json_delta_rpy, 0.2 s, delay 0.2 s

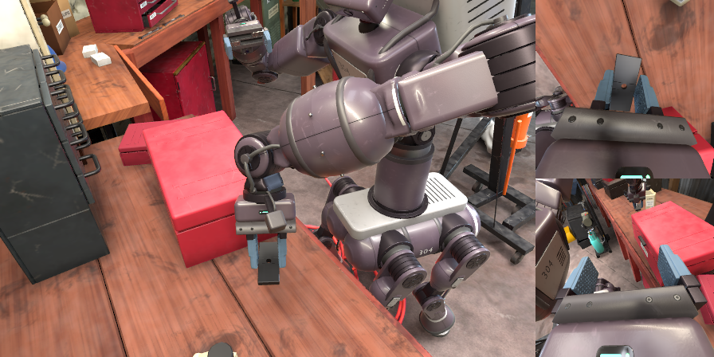R 460 -143 269, 9 98 -15, 99 -10 -4, 94. L 592 436 116, 13 40 -91, 96 -29 0, 34. Camera 687 871 614, -19 -78 -60, -96 29 -7

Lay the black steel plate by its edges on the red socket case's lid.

{"right": {"position": {"x": 0.0, "y": 0.1, "z": 0.0}}, "left": {"position": {"x": 1.5, "y": -10.3, "z": 20.6}, "rotation": {"roll": -0.2, "pitch": 0.1, "yaw": -7.9}, "grip": 0.26}}
